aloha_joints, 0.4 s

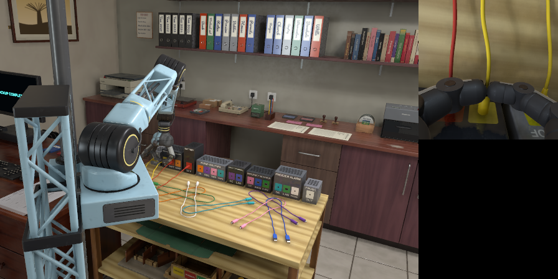R joints -54 67 24 68 -24 50 -57, 379 777 848, -6 3 -100, -73 68 6, 0, tips 0 -14 158, 30 115 164, 0 9 159, -30 114 165. Torso joints 584. Base. Camera -9 -986 1565, 33 89 -31, 94 -34 4
[-0.940, 1.165, 0.415, 1.185, -0.419, 0.868, -1.001, 0.00, 0.000, -0.014, 0.158, 0.030, 0.115, 0.164, 0.000, 0.009, 0.159, -0.030, 0.114, 0.165, 0.584, 0.000, 0.000, 0.000]

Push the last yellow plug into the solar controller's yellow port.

[-0.928, 1.160, 0.426, 1.198, -0.416, 0.859, -1.017, 0.11, 0.000, -0.022, 0.158, 0.030, 0.124, 0.157, 0.000, 0.018, 0.160, -0.030, 0.125, 0.157, 0.584, 0.000, 0.000, 0.000]
